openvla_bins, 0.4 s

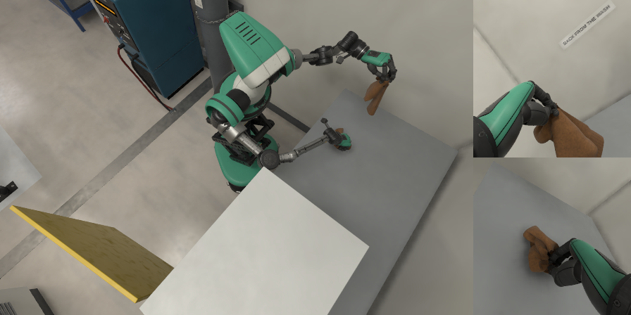R 563 -72 1277, 8 40 92, 95 -31 5, 0, tips 15 49 119, 22 58 126, 4 56 125, -13 50 121, -28 52 109. L 611 -319 948, 54 72 44, -48 -17 86, 0, tips 11 -59 116, 20 -40 119, 3 -65 129, -12 -50 122, -27 -52 109. Base. Camera 1993, -5 -40 -91

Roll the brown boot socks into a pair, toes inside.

115 118 80 132 139 138 0 128 128 128 128 127 128 128 127 128 128 127 128 128 128 128 125 131 130 141 136 171 0 128 128 128 128 128 128 128 128 128 128 128 128 128 128 128 128 128 128
